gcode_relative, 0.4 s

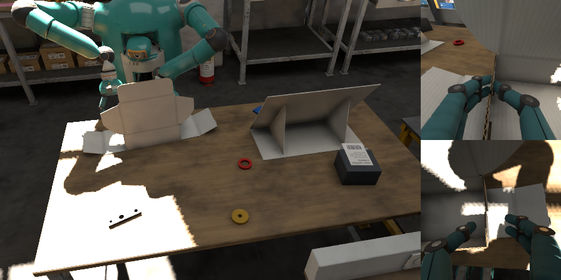R 477 -118 98, 41 4 -91, 9 -100 0, 50, tips 0 -34 146, 12 32 147, -12 33 146. L 496 118 52, 87 20 -44, 21 -98 -2, 0, tips 0 10 145, 12 -4 146, -12 -5 147. Base. Camera 1594 70 902, -74 13 -66, 17 99 0

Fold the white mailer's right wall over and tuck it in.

T1 G91 G1 X25.3 Y-92.4 Z-2.1 A-0.3 B3.5 C0.5 S51.3
